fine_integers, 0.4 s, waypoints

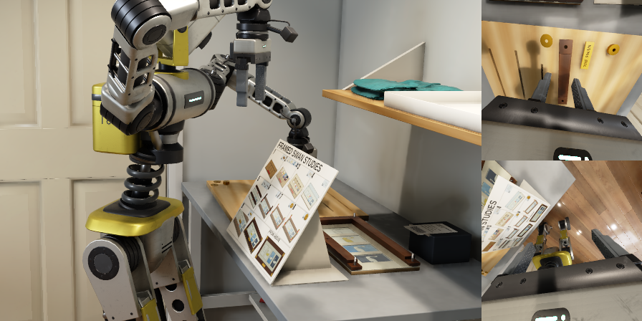R 303 -157 435, 0 0 -100, 0 -100 0, 110. L 246 504 94, 0 1 -100, -93 -37 -1, 41. Base. Camera 749 -1550 600, -31 93 -20, 95 32 3
30329,-15681,43470,-31408,2,-6,11000,24576,50371,9362,-25980,17552,-2,4092,0,0,0

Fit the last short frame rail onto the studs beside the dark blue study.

30330,-15676,43467,-31411,1,-1,11000,23403,51249,8958,-27518,15033,9,4092,0,2,-5
